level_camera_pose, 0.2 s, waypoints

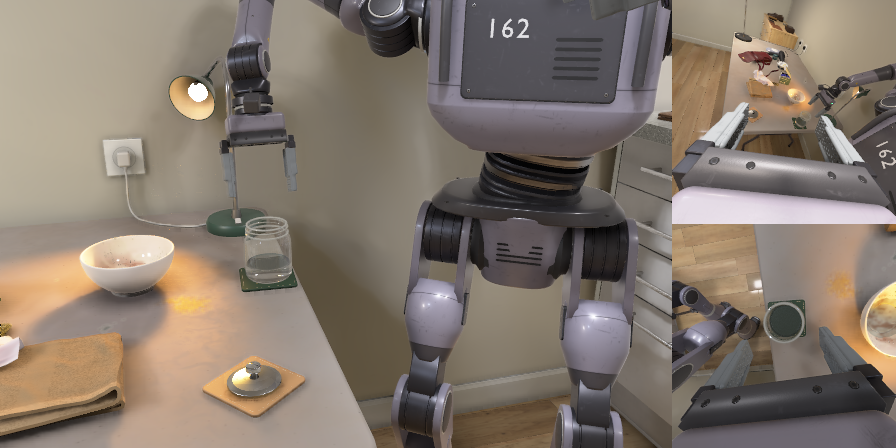R -128 283 983, 10 96 -27, -95 1 -31, 94. L 270 -14 691, -94 33 10, 4 -17 99, 94. Camera 441, 0 34 94, 100 1 0
R468571496510596473405501469094 L568496423406533510504483599094

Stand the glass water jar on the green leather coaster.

R468569496510596473405501469094
